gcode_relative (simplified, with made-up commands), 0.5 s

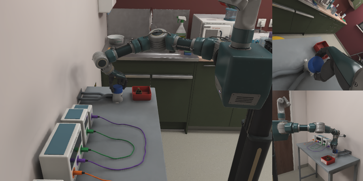R 588 -275 79, 0 0 -100, -75 -66 0, 56, tips 3 12 123, 27 82 125, 6 84 125, -11 43 56, -22 42 51. Base. Camera 353 921 685, 9 -89 -45, -99 -11 2

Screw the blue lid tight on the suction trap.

G91 G1 X-1.0 Y-0.5 Z22.2 A-1.1 B-1.1 C11.4 S91.9
M100 (thumb) 9.1 -16.0 1.1
M100 (index) -2.9 15.0 0.2
M100 (middle) 0.1 15.6 0.3
M100 (ring) 0.3 -2.0 6.8
M100 (little) -0.6 -1.9 3.9
